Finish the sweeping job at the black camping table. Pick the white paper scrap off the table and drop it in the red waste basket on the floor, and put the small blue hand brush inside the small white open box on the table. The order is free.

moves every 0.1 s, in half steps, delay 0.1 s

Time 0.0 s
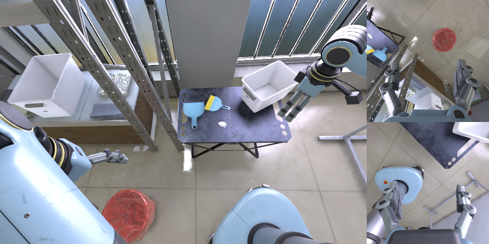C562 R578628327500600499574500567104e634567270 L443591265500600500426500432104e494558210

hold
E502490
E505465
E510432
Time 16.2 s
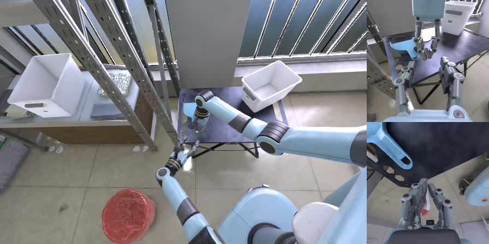C562 R496712345484595474585499447001e562644305 L488706330552528581584500446052e498653226

L518506526
L523506534
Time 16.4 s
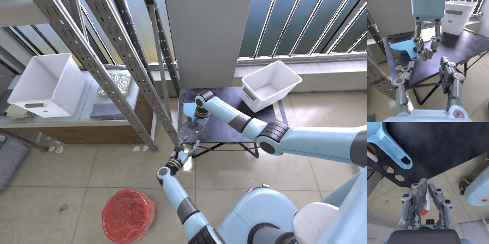C562 R496712345484595474585499447001e562644305 L489706332552528581584500446052e498652227

L522508531502500501500
L518504523
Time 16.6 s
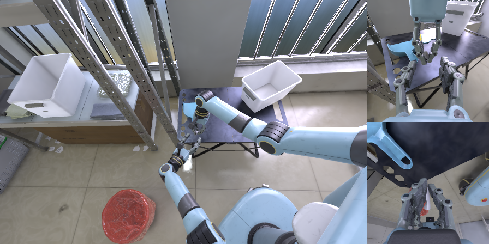C562 R496712345484595474585499447001e562644305 L491707336552528581584500446052e498650231

L509502514500500500500
hold
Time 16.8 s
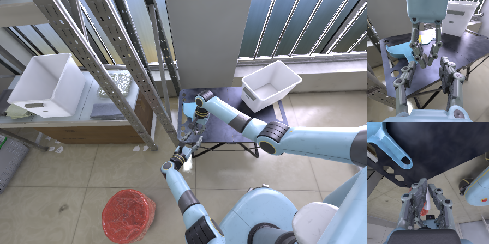C562 R496712345484595474585499447001e562644305 L493707338552527581584501446052e497648233

hold
L500500500
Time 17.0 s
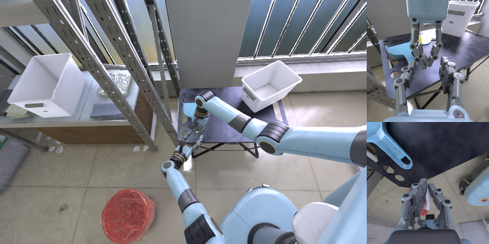C562 R496712345484595474585499447001e562644305 L493707338552527581584500446052e496647235

L500500500500500500460
L500500500500500500460
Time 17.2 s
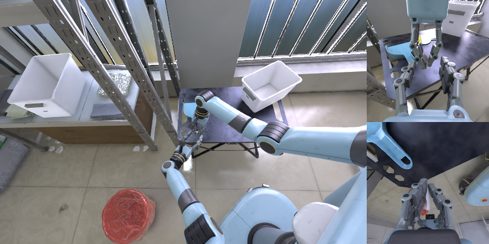C562 R496712345484595474585499447001e562644305 L493708338552527581584500446052e496647235

L500498500500500500460
L500498500500500500460
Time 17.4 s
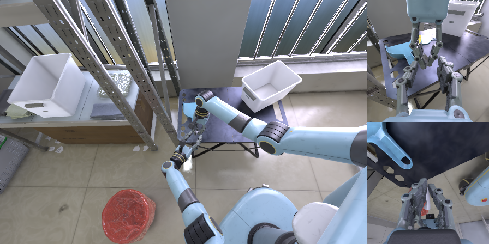C562 R496712345484595474585499447001e562644305 L493708338552527581584500446036e496647235

L501498498500500500470
L501500498
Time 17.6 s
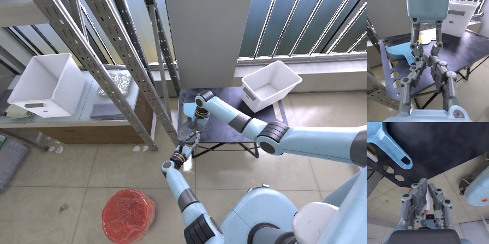C562 R496712345484595474585499447001e562644305 L493708338552527581584500446009e496647235

hold
hold
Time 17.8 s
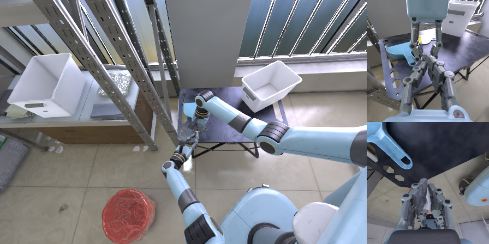C562 R496712345484595474585499447001e562644305 L493708338552527581584500446002e496647235

hold
hold
R500500500500502500540
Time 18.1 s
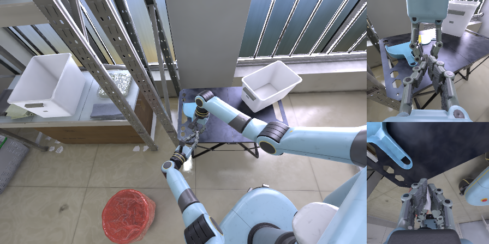C562 R496712345484595474585499447001e562644305 L493708338552527581584500446002e496647235

R500500500500500500540
R500500500500500500540 L500498500
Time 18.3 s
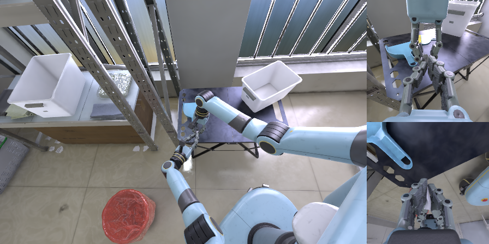C562 R496712345484595474584499446004e562644305 L493708338552527581584500446002e496647235

R500498500500500500538
hold
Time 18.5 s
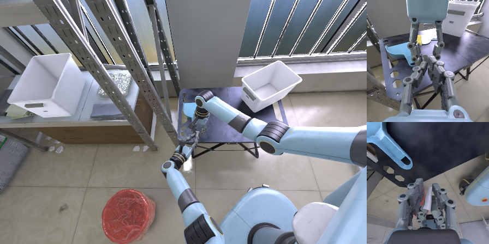C562 R496712345484595474584499446027e562644305 L493708338552527581584500446002e496647235

hold
hold
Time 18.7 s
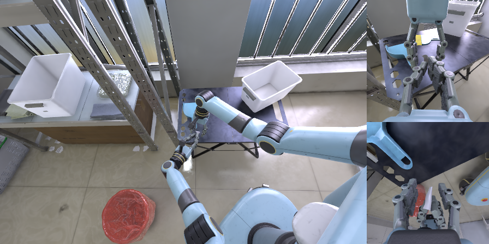C562 R496712345484595474584499446046e562644305 L493708338552527581584500446002e496647235

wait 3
L497496493
L490490483
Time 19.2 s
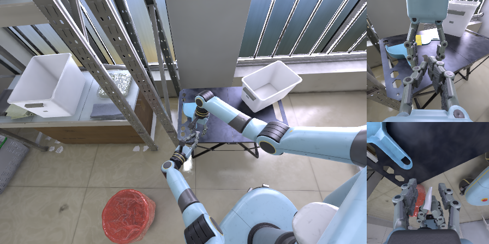C562 R496712345484595474584499446046e562644305 L493707338552527581584500446002e496647235

L477486466
L465480453
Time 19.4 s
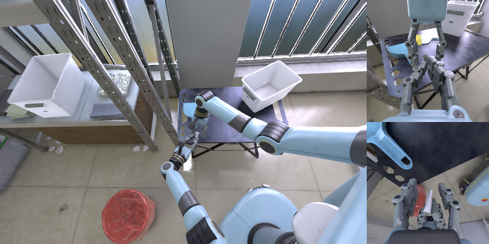C562 R496712345484595474584499446046e562644305 L492706336552528581584500446002e497649232

L453482439
L441484428
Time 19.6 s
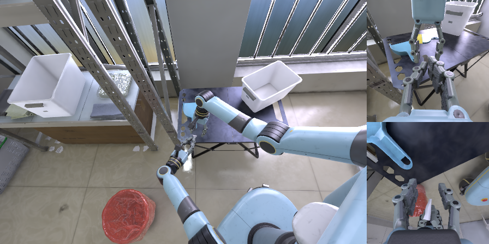C562 R496712345484595474584499446046e562644306 L488704331552528581584500446002e499652227

L435492426496498502500
L435500430490496507500
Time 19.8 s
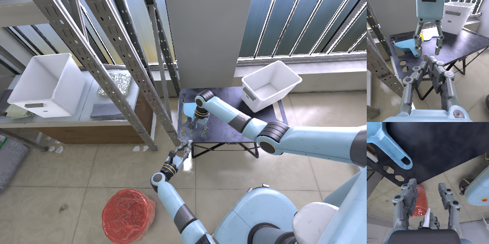C562 R496712345484595474584499446046e562644306 L481703323551528581584500446002e498655221

L436508439481492513500
L436512441475488517500
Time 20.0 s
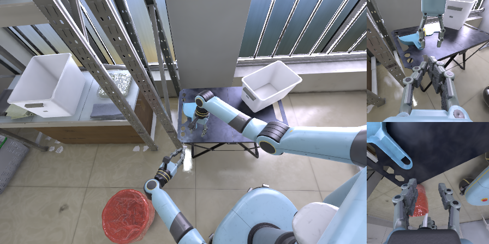C562 R496712345484595474584499446046e562644306 L474703316549534580585501448002e496657215

L433516439473488517500
L425520433471488519500
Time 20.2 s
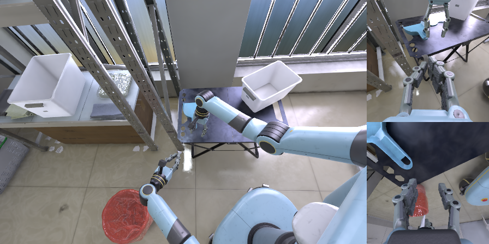C562 R496712345484595474584499446046e562644306 L468705310543545579588501452002e495658210

L419522431473488517500
L417522430473488517500
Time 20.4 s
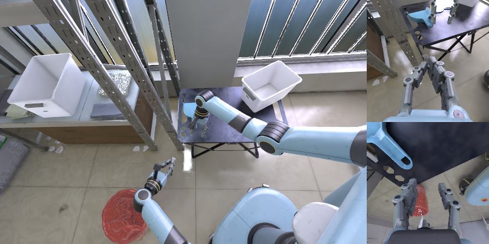C562 R496712345484595474584499446046e562644306 L460707303536555575589502455002e493659205

L417524430473488517500
L417524430473488517500
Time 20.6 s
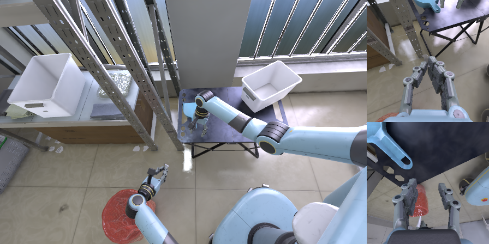C562 R496712345484595474584499446046e562644305 L451709296530564571591504459002e490659201

L417526430473488517500
L421526432471488519500
